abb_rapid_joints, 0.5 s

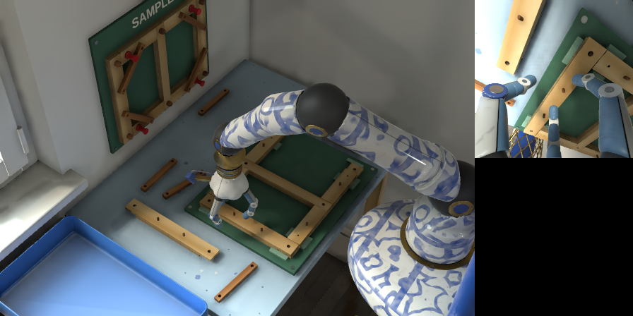R joints -35 50 -28 99 37 40 77, 528 132 49, 0 3 -100, 1 -100 -3, 66, tips 0 -40 147, 36 20 147, -36 20 147. Torso joints 549. Base. Camera -116 966 1352, 41 -55 -72, -80 -59 0
MoveAbsJ [-35.3,50.1,-28.0,98.6,36.9,40.4,76.6], vmax, fine, tool0;
g_MoveTo 66.1;
Set_thumb [0.0,-40.1,146.8];
Set_index [36.1,20.4,147.0];
Set_middle [-36.2,20.4,146.8];
Set_torso [549.1];
Set_base [0.0,0.0,0.0];

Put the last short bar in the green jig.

MoveAbsJ [-35.2,67.9,-30.3,62.1,33.7,57.8,92.9], vmax, fine, tool0;
g_MoveTo 62.8;
Set_thumb [0.0,-39.3,146.2];
Set_index [34.2,20.0,147.0];
Set_middle [-34.3,20.0,146.7];
Set_base [0.1,0.0,0.0];
